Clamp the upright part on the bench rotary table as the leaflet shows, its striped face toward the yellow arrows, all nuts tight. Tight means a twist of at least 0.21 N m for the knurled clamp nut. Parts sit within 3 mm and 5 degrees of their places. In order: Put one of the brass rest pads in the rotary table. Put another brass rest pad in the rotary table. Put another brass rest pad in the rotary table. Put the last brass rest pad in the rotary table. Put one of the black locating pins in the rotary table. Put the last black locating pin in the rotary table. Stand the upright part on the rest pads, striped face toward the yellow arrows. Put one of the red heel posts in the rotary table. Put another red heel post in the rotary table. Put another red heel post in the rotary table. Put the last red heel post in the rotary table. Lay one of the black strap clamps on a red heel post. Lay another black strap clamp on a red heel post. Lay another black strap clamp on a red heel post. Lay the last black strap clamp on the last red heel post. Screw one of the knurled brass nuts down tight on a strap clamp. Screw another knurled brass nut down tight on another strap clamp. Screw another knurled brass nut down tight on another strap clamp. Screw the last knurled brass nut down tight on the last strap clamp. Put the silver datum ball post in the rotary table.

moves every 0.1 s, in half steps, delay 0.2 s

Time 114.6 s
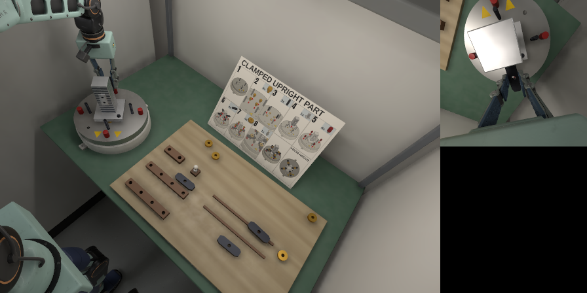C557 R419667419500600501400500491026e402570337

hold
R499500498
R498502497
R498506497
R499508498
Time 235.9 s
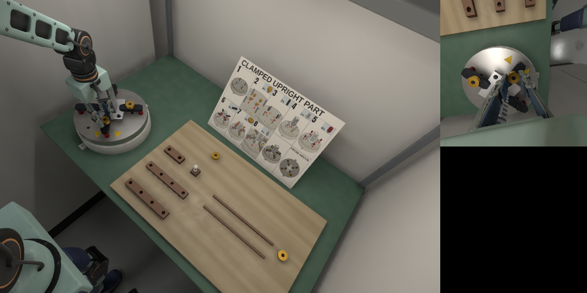C557 R422672382500600501439501421028e411546315

R499500498500560500500
R500500500500522500500
hold
hold
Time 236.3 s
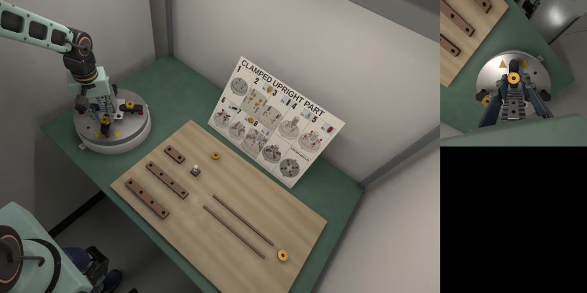C557 R422672382500600501406500467028e405546316

R499500498500478500510
R499500498500452500508
R500500500500428500500
R501500502500408500500
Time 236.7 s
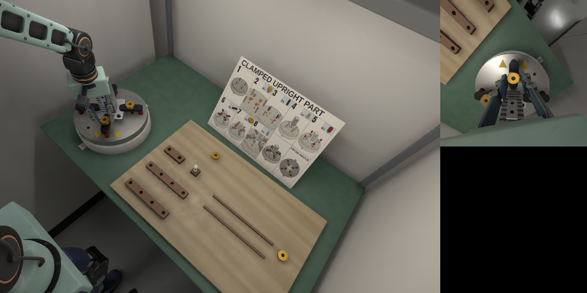C557 R422672382500600501410500456035e405546316

R501500502500400500500
R500500500500398500500
R500500500500398500500
R500500500500400500500
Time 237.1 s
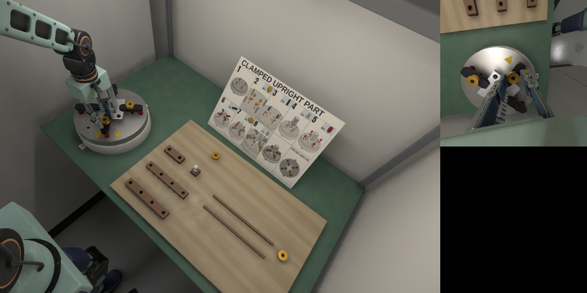C557 R422672382500600501459501409037e411545315

R500500500500400500500
R500500500500400500500
R500500500500400500500
R500500500500400500500
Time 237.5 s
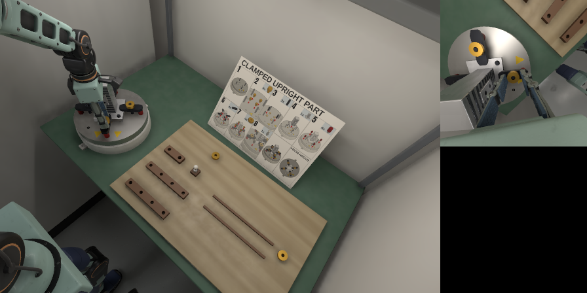C557 R422672382500600501534501406037e417545315

R500500500500400500500e536502498
R500500500500402500500
R502500499500400500500
R500500500499400498500
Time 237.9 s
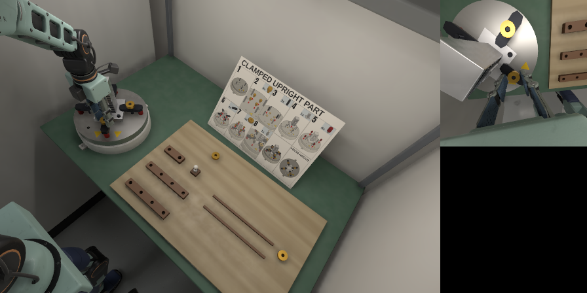C557 R422672382500600502590500456037e424545314

R500500500499398498500
R500502500498398501500
R500502500498400501500
R500500500500402500500
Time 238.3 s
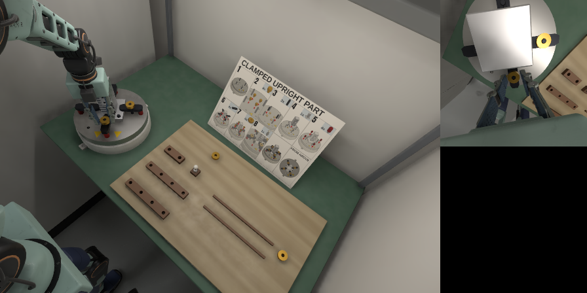C557 R422672382501600501595499532037e430546314

R500498500500400500500
R500500500500400500500
R500500500500400500500
R500500500500400500500
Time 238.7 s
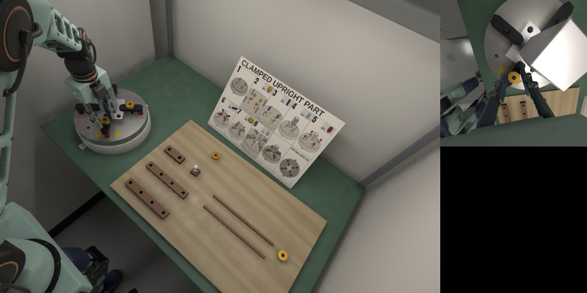C557 R422672382500600501546499589037e437548314

R500500500500400500500
R500500500500400500500
R500502500499400498500
R500502500500400500500
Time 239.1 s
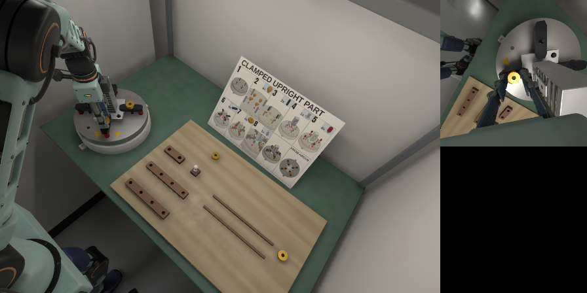C557 R422672382500600501471499596037e444550314

R500500500500400500500
R500500500500406500500
R500500500500442500500
R501500502500480500500
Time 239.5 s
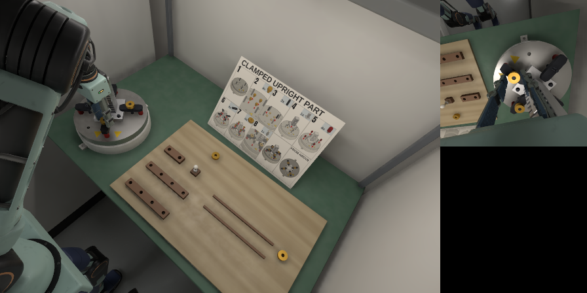C557 R422672382500600501413500549037e452554314

hold
hold
R500500500500522500482
R500500500500548500500
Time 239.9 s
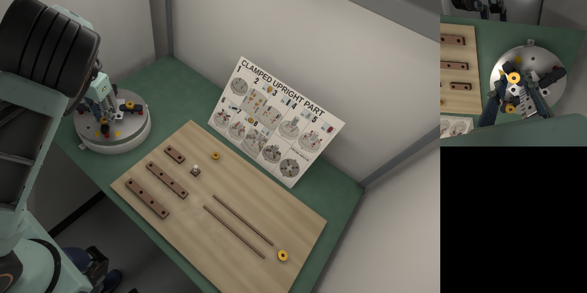C557 R422672382500600501406500533037e454555314

R499500498500572500500
R502500499500592500500
R502500499500598500500
R502500499500600500500
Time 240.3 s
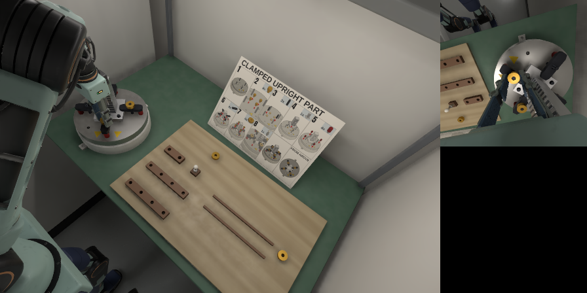C557 R422672382500600501428499569029e451553314

R502500499500600500500
R502500499500602500500
R502500499500600500500
R502500499499600498500
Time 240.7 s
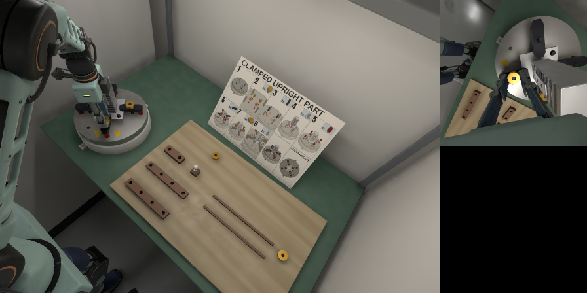C557 R422672382500600501496499600029e443550314

R502500499499602498500
R500500497500600500500
R500500497500600500500
R500500497499600498500
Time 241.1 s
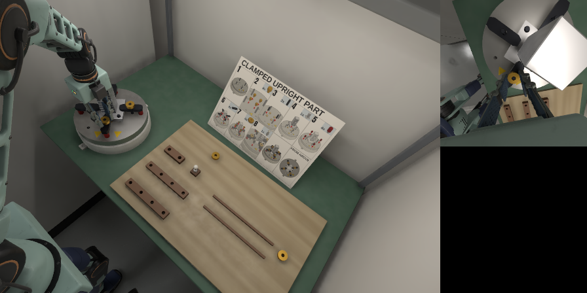C557 R422672383500600501567499574029e436547314

R500500497499602498500
R500500497500602500500
R500500497500600500500
R500500497500600500500
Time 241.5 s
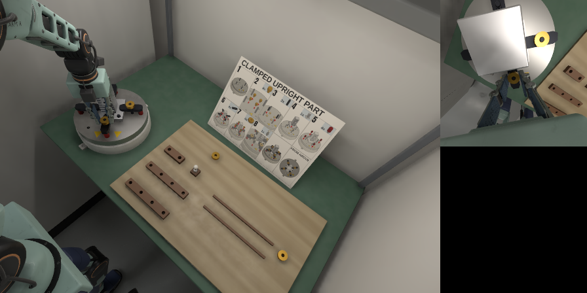C557 R422672383500600502600500506029e429546314

R500500497500600500500
R500500497498600501500
R499500498498602501500
R499500498500600500500
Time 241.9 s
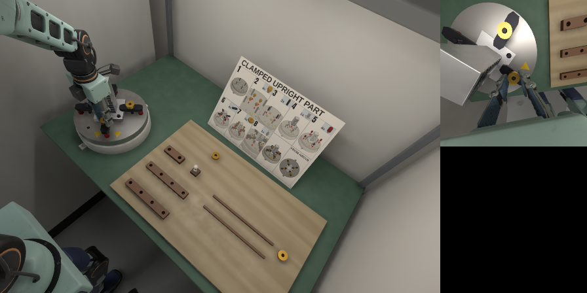C557 R422672383500600502576501435029e423545315

R499500498500600500500
R499500498500600500500
R499500498500600500500
R499500498500600500500e477500500
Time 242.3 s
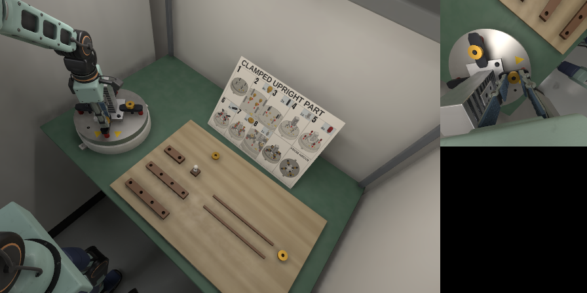C557 R423672382500600501509501400029e417545315

R499500498500602500500
R499500498500600500500
R497500500500600500500
R497498500500592500500
